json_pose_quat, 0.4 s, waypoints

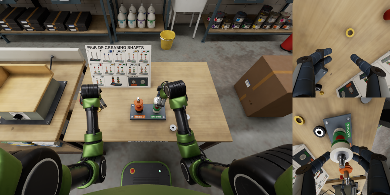R 500 -72 172, 0 28 -96, -100 9 3, 49, tips 0 -34 145, 12 33 146, -12 32 146. L 518 293 116, 3 -6 -100, 84 54 -1, 47, tips 0 33 145, 12 -32 147, -12 -31 147. Base. Head 0 58. Camera 102 1 857, 52 0 -85, 0 -100 0
{"right": {"position": [0.500, -0.072, 0.172], "rotation": [0.093, -0.667, 0.732, 0.105], "gripper": 0.049, "thumb": [0.000, -0.034, 0.145], "index": [0.012, 0.033, 0.146], "middle": [-0.012, 0.032, 0.146]}, "left": {"position": [0.518, 0.293, 0.116], "rotation": [0.027, 0.478, 0.878, -0.018], "gripper": 0.047, "thumb": [0.000, 0.033, 0.145], "index": [0.012, -0.032, 0.147], "middle": [-0.012, -0.031, 0.147]}, "base": [0.000, 0.000, 0.000], "head": [-0.001, 1.019]}

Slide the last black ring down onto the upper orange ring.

{"right": {"position": [0.500, -0.073, 0.172], "gripper": 0.063, "thumb": [0.000, -0.041, 0.145], "index": [0.012, 0.040, 0.146], "middle": [-0.012, 0.040, 0.146]}, "left": {"position": [0.520, 0.350, 0.071], "rotation": [0.004, 0.465, 0.885, 0.004], "middle": [-0.012, -0.032, 0.146]}}
